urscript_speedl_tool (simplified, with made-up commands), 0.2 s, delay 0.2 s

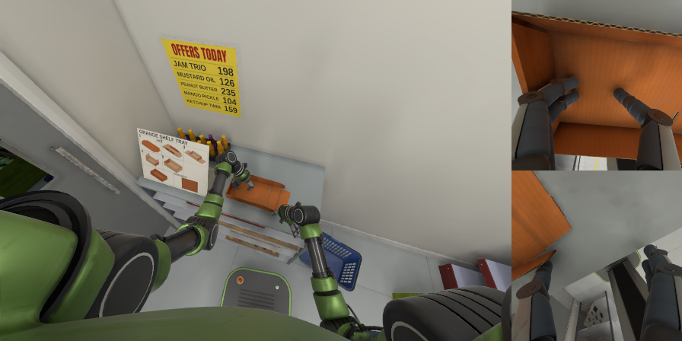R 141 835 274, 2 100 -2, 72 -3 -69, 126, tips 0 -76 145, 12 74 147, -12 75 147. L -71 844 485, 0 100 1, 95 1 -30, 50, tips 0 34 145, 12 -34 147, -12 -33 147. Base. Camera 862, 0 81 58, 100 0 0

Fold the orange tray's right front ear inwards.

right: speedl(in_tool([0.065, -0.120, -0.004, 0.00, 0.00, 0.00]), a=5)
right: rq_move(0)
right: set_thumb([0.000, 0.000, 0.000])
right: set_index([0.000, 0.000, 0.000])
right: set_middle([0.000, 0.000, 0.000])
left: speedl(in_tool([0.000, 0.000, 0.000, 0.00, 0.00, 0.00]), a=5)
left: rq_move(140)
left: set_thumb([0.000, 0.000, 0.000])
left: set_index([0.000, 0.000, 0.000])
left: set_middle([0.000, 0.000, 0.000])
set_base([0.000, 0.000, 0.00])
